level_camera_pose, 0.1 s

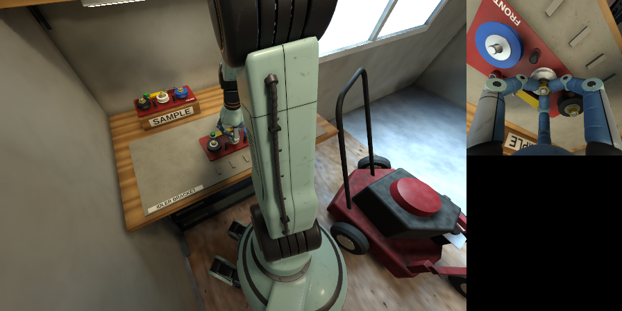R -2 517 485, 0 100 0, -73 0 -69, 17, tips 0 -17 133, 14 8 133, -14 8 133. Base. Camera 574, 0 80 60, 100 0 0
R500629371500600500427500431017t500500500i500500500m500500500 B500500500

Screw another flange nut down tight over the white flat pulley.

R500629371500600500430500428012t500498500i495498500m503498500
